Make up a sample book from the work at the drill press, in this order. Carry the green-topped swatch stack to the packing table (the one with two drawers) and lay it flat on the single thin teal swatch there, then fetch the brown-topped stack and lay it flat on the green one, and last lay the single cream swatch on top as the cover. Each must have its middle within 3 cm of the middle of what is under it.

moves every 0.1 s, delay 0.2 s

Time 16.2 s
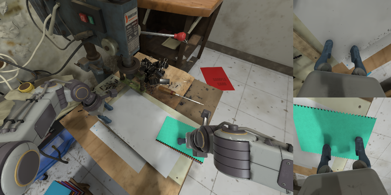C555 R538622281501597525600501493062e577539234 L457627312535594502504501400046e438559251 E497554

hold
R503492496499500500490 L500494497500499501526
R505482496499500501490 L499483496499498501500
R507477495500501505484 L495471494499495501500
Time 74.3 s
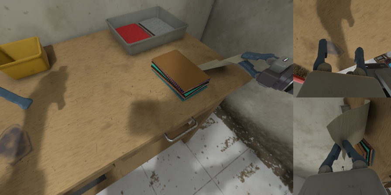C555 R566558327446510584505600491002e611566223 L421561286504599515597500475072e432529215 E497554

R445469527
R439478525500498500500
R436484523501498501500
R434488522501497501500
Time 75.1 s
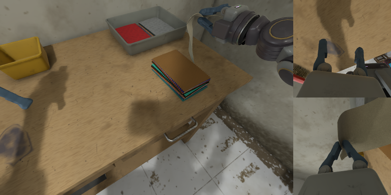C555 R532539344443510581505600492002e583550243 L421561286504599515597500475072e432529215 E497554

R461498512500498500500
R478508506499499499500
R494519498496500497500
R506526487492500495500
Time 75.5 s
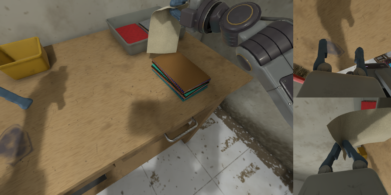C555 R513536350441510580505599491002e566550251 L421561286503599515597500475072e433529215 E497554

R514528478487500493500
R519527471484500491500
R520525468482500489500
R520525468480500488500
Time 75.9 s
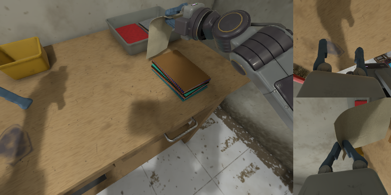C555 R514544346441520578510598483002e571548247 L421561286504599515597500475072e432529215 E497554

R519526469479500487500
R518527470478500487500
R518528472478500487500
R517529473478500487500
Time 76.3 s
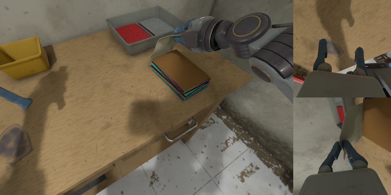C555 R519552337445540573521592465002e574544242 L421561286504599515597500475072e432529215 E497554

R516528474478500487500
R516527474478500487500
R515525474480500488500
R516521474484500490500
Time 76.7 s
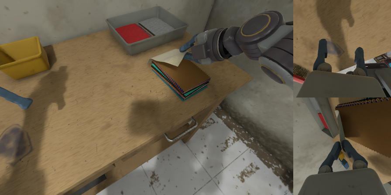C555 R525562327453566559534575443002e572540238 L421561286504599515597500475072e432529215 E497554

R514517477488500492500
R513512480491500494500
R509508486493500496500
hold
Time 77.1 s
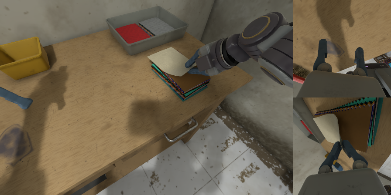C555 R530568319461579546541560432002e571538236 L421561286504599515597500475072e432529215 E497554

hold
hold
hold
R500500500500500500526
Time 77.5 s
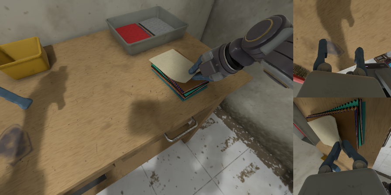C555 R532570317463583543543556429002e571537235 L421561286504599515597500475072e432529215 E497554

hold
hold
hold
hold
hold
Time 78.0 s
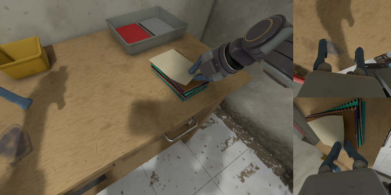C555 R532570317463583543543556429007e571537235 L421561286504599515597500475072e432529215 E497554

hold
hold
R502500498499500500500
R504500494498500499500
R508499488497500498500
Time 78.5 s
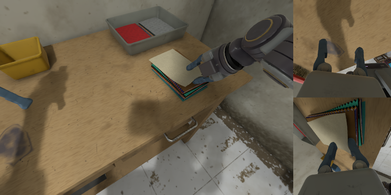C555 R532570317463583543543556429028e571537235 L421561286504599515597500475072e432529215 E497554

R512498481497500498500
R515495476501500500500e524498482
R517492473507500504500
R518489472512500508500
